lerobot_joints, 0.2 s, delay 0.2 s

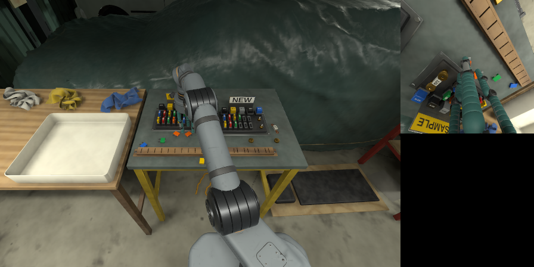R joints -37 21 65 44 -25 85 81, 669 232 52, -2 0 -100, -100 -1 2, 44. Torso joints 783. Base. Head 0 49. Camera 18 169 754, 66 0 -75, 0 -100 0
{"j1.pos": -36.8, "j2.pos": 20.9, "j3.pos": 64.9, "j4.pos": 44.0, "j5.pos": -24.6, "j6.pos": 85.4, "j7.pos": 80.6, "grip.pos": 34, "t1.pos": 782.7, "forward.pos": 0.0, "left.pos": 0.0, "turn_left.pos": 0.0, "pan.pos": 0.1, "tilt.pos": 48.7}

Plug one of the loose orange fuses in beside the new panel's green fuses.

{"j1.pos": -37.1, "j2.pos": 21.5, "j3.pos": 65.2, "j4.pos": 44.5, "j5.pos": -24.0, "j6.pos": 84.2, "j7.pos": 80.7, "grip.pos": 34, "t1.pos": 782.7, "forward.pos": 0.0, "left.pos": 0.0, "turn_left.pos": 0.0, "pan.pos": 0.1, "tilt.pos": 48.7}
